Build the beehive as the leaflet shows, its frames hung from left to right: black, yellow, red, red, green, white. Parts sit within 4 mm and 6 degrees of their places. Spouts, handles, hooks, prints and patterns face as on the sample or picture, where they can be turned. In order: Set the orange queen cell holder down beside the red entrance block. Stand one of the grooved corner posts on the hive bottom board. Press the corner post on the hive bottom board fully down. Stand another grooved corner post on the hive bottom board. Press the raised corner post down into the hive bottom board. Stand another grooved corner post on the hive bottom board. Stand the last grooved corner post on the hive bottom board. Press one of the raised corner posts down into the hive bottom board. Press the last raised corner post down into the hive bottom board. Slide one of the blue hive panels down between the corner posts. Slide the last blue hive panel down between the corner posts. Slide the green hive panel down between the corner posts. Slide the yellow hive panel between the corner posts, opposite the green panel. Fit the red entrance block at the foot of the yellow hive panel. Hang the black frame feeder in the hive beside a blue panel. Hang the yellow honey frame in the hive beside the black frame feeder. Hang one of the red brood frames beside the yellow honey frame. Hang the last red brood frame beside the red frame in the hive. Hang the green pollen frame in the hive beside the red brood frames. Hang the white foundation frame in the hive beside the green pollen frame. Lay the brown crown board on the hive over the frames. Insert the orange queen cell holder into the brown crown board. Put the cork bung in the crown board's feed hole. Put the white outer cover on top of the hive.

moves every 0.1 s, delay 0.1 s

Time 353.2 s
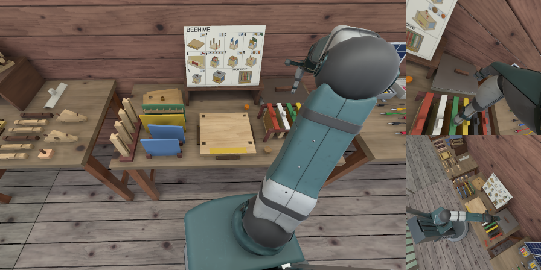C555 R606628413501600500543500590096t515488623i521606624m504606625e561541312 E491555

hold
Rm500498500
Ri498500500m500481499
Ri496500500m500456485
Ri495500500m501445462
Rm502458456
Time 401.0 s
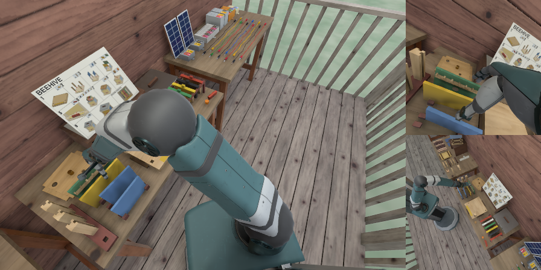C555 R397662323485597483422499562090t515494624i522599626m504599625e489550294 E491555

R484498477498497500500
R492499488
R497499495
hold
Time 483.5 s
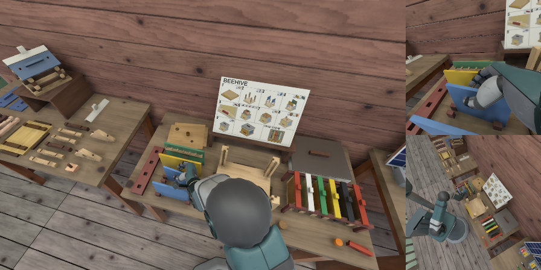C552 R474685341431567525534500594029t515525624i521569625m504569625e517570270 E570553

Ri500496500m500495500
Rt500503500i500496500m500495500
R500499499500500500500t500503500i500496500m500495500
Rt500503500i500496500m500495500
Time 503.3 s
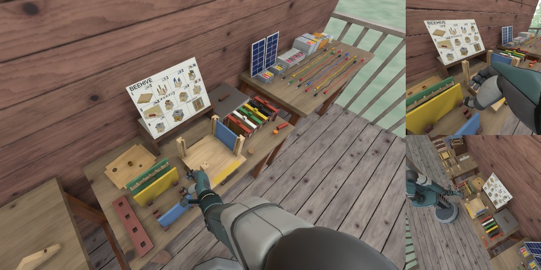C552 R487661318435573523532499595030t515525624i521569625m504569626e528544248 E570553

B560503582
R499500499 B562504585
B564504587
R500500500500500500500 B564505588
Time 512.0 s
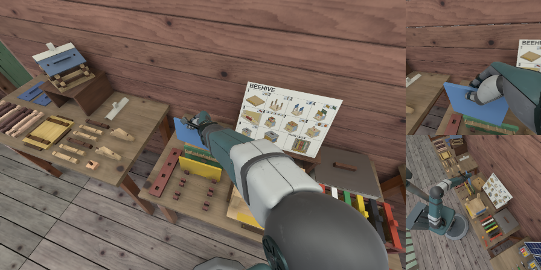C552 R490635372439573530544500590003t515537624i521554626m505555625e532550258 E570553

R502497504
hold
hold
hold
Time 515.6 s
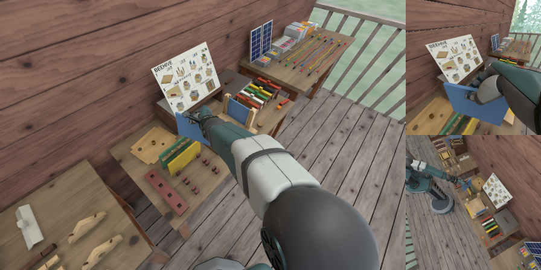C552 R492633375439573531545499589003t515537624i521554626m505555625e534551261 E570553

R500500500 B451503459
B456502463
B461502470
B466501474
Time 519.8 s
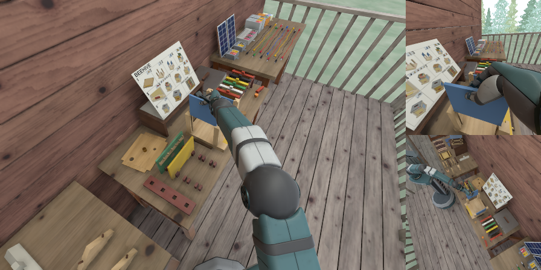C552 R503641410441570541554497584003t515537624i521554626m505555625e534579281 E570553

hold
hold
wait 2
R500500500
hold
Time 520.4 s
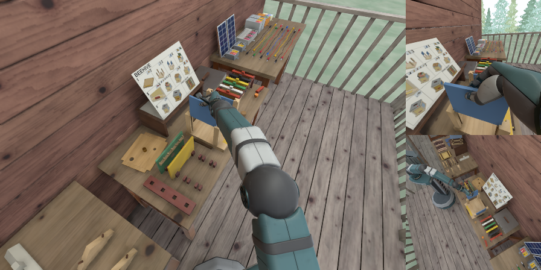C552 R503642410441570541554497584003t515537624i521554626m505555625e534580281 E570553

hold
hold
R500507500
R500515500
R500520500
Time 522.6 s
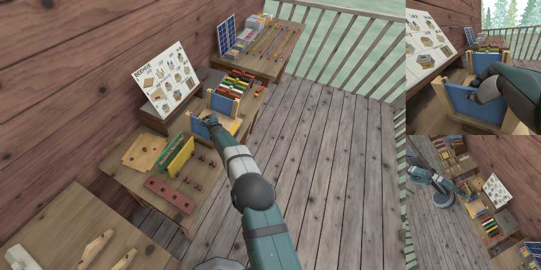C552 R502677411441569541555497584003t515537624i521554626m505555625e533603287 E570553

Rt500499500i501501500m500501500
Rt500497500i503503500m500503500
Rt500496500i501505500m500505500
Rt500487499i501517498m500511499
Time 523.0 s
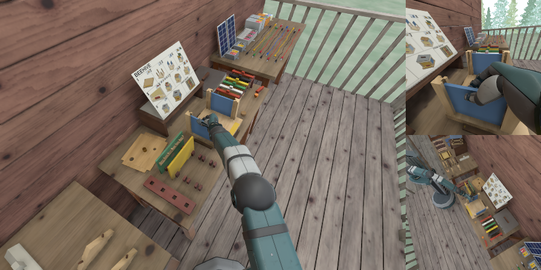C552 R502678411441569541554497584008t515534625i520556626m505557625e533603287 E570553

Rt500489499i501514499m500512500
Rt500494500i501509500
hold
Ri500499500
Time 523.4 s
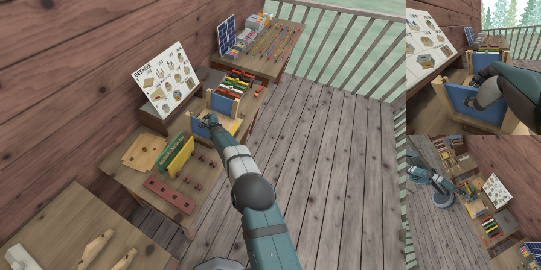C552 R502678411441569541555497584031t515523624i521570626m505569625e533603287 E570553

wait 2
R500498500
R500492500
R500485500
R500479499
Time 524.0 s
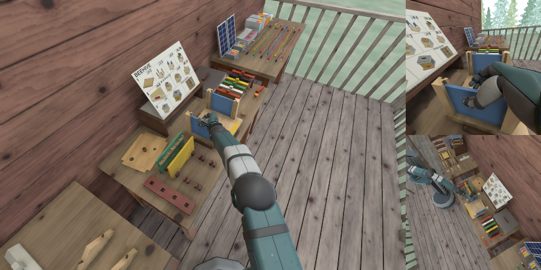C552 R502676411441569541555497584030t515524625i521569625m505570625e533602287 E570553

R501478498500499499500
R508477495500497494500
R515479491499494488500
R518485489499493485500
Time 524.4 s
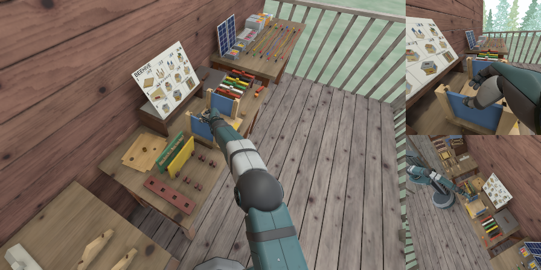C552 R504667409444572540552493585030t515524625i521569625m505570625e534594286 E570553

R518493489499492485500
R518497490498492485500
R518498490498492486500
R517497489498492486500
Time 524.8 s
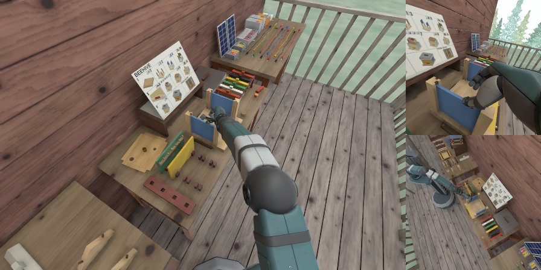C552 R512664405457584533540485591030t515524625i521569625m505570625e536585283 E570553

R517497489498492486500
R518497490498492486500
R518497490498491486500
R517497489498491486500
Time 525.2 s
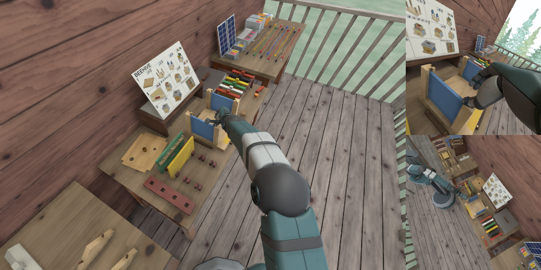C552 R520663400471592527525480595030t515524625i521569625m505570625e539580282 E570553

R517497489498491487500
R518498489497491487500
R518498490497491487500
R518498489497491487500
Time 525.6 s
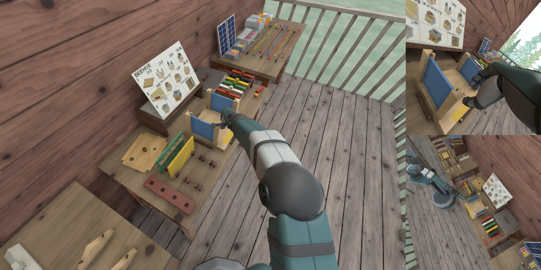C552 R528662396487597521509480598030t515524625i521569625m505570625e542575280 E570553

R518498489498490487500
R518497489497490487500
R518498489497490487500
R518498489497490488500
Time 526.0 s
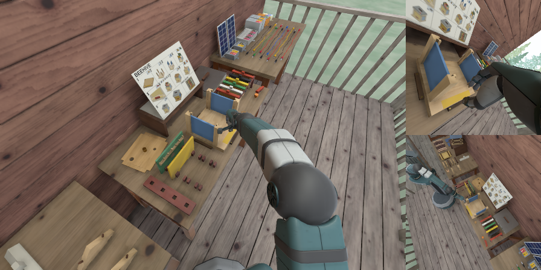C552 R536662391503599517491484598030t515524625i521569625m505570625e544572278 E570553

R518499489497490488500
R518498489497490488500
R518498489496490488500
R517498489496490489500
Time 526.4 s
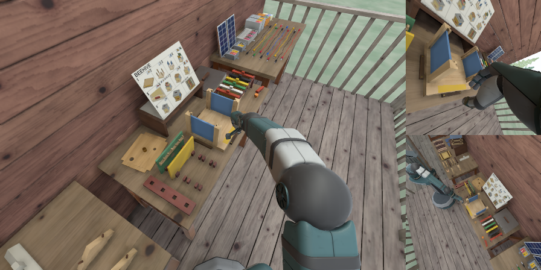C552 R544661386518597514475491596030t515524625i521569625m505570625e546568276 E570553

R516499490497491490500
R513499492498493492500
R509499495499495495500
R504499498499498497500
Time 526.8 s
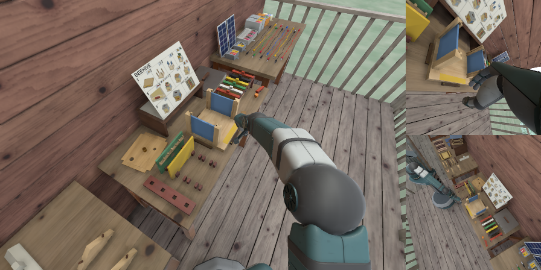C552 R550661383529595514463498593030t515524625i521569625m505570625e548566274 E570553

R502500499
hold
R500500500500500500500
B500500501
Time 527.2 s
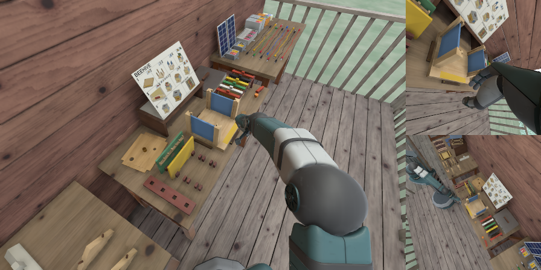C552 R551661383531594513461499592030t515524625i521569625m505570625e548566274 E570553

B502500507
B506500518
B510500532
R499500500 B514501545
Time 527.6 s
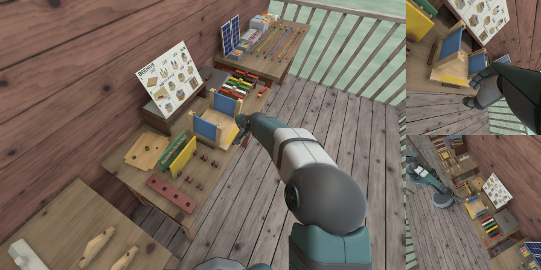C552 R551661383531594514461499592030t515524625i521569625m505570625e549566274 E570553

B517501556
B520501564
R500500500 B523501570
B524502576
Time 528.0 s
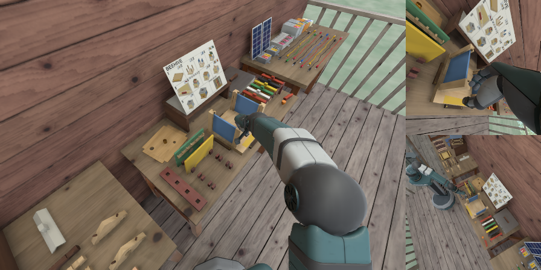C552 R551661383530594514461499592030t515524625i521569625m505570625e549566273 E570553

B525502580
B525502579
B524502575
B522502571
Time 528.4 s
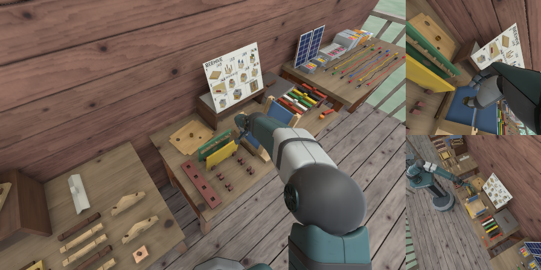C552 R551661383530594514461499592030t515524625i521569625m505570625e549566273 E570553

B520501564
B518501556
B514501545
R501500499 B511501534
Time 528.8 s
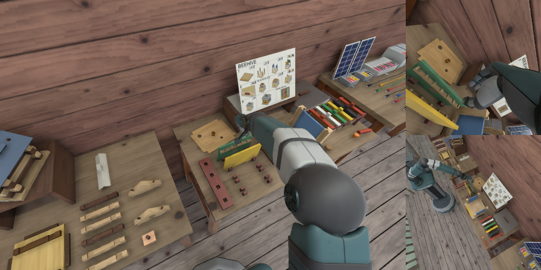C552 R551661383530594513461499592030t515524625i521569625m505570625e549566273 E570553

B506500520
hold
R501499500
hold
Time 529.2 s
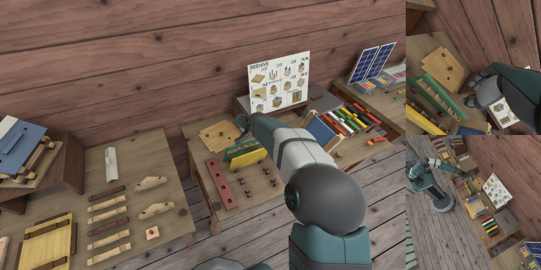C552 R551661383530594513461499592030t515524625i521569625m505570625e548566274 E570553

hold
R503509500m499499500
R505520499
R508532499500501500500
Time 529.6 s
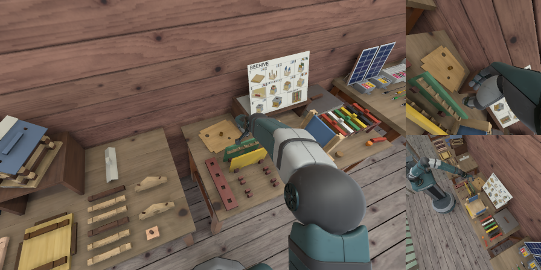C552 R552663383531594513461499592030t515524625i521569625m504569625e549566275 E570553

R510538499
R508537499500501500500
R505530499
R503523499
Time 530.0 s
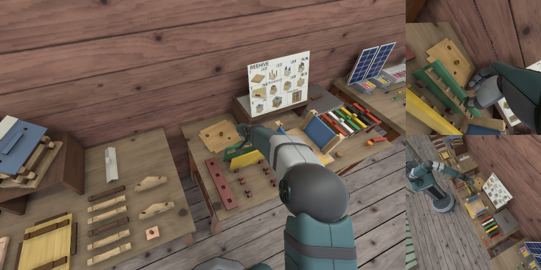C552 R555678382531594513463500593030t515524625i521569625m504569625e550573279 E570553

R501517500501500500500
R500510500
hold
hold
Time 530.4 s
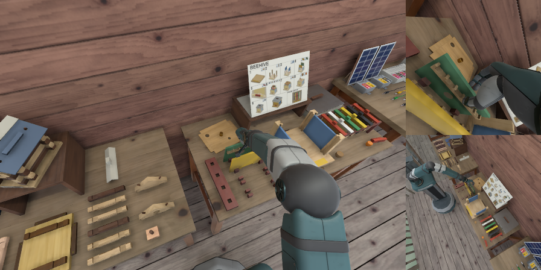C552 R555684382531594513463499593030t515524625i521569625m504569625e550578281 E570553

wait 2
R500500499t500506499i500496500m500496500
hold
R500500499t500505500i500496500m500496500
Rt500503500i500495500m500496500
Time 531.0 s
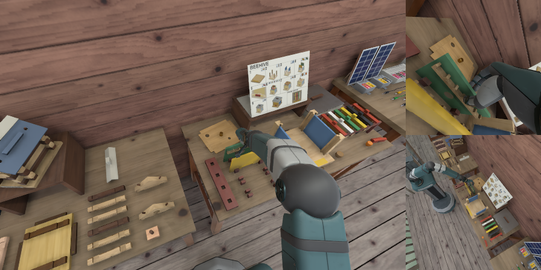C552 R555684382531594513463499593022t515529624i521566625m504565625e550578281 E570553

Rt500503500m500496500
Rt500504500i500495500m500496500
Ri500495500m500496500
Rt500503500i500495500m500496500
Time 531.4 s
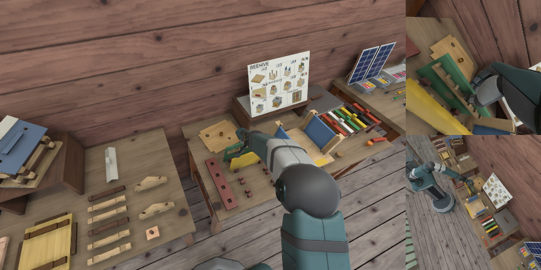C552 R555684382531594513463499593013t515532624i521561625m504561625e550578281 E570553

Rt500504500i500495500m500496500
Rt500504500i500495500m500495500
Rt500502500m500495500
Ri500498499m501500500
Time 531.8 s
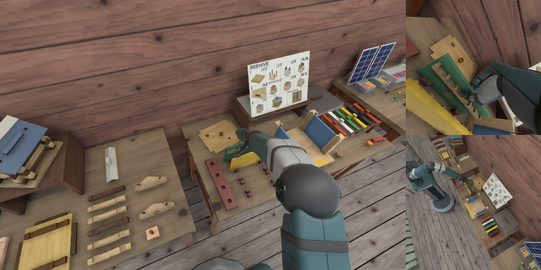C552 R555684382531594513463499593006t515535625i521556626m504556625e550578281 E570553

Rt501514495i499492496m501497498
Rt503526489i499484493m501494496
Rt504533484i498479490m500490495
Rm500490495
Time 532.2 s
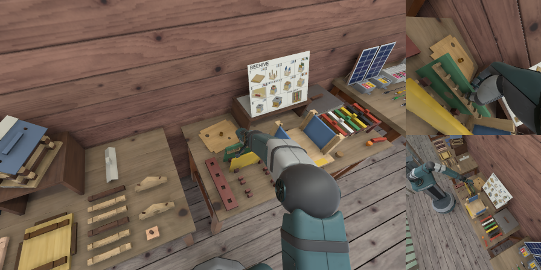C552 R555684382531594513463499593003t516537624i522555625m505556625e550578281 E570553

Ri497479490
Rt505531485m501490495
hold
hold
Rt504531485
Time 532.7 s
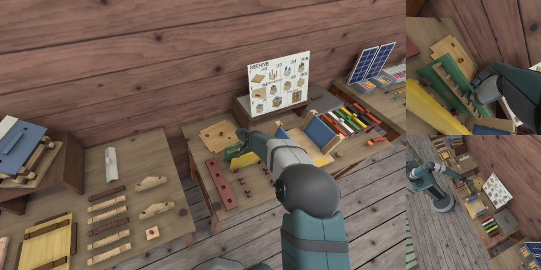C552 R555684382531594513463499593003t516537624i520555625m504555625e550578281 E570553

hold
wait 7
R502499499
hold
hold
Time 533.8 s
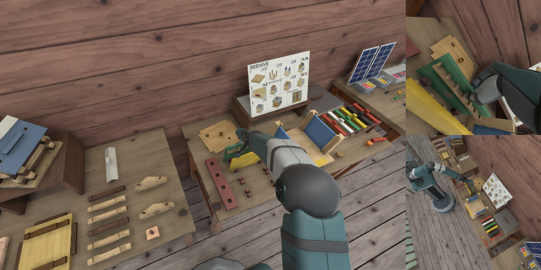C552 R555684382531594513463499593003t515537624i520555625m504555625e550578281 E570553

hold
R501490499
R501480499
R501473499
R502469499
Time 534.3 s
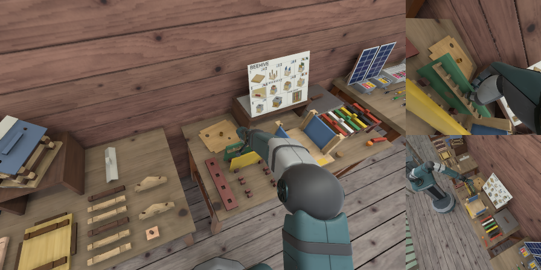C552 R556680382531594513463499593003t515537624i520555625m504555625e550575280 E570553

R510463497500501500500
R520457495500503500500
R528455492499505500500
R532455492499505500500
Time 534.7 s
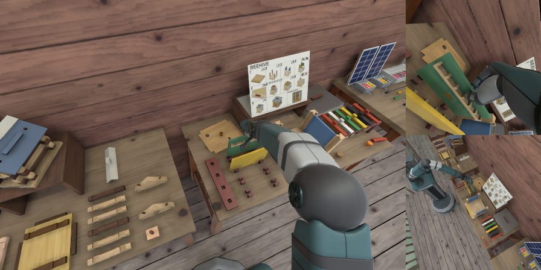C552 R559666381532594513465499594003t516537624i520555625m504555625e552567274 E570553

R534456492500505500500
R535456492500506500500
R534456491500506500500
R532459492500505500500
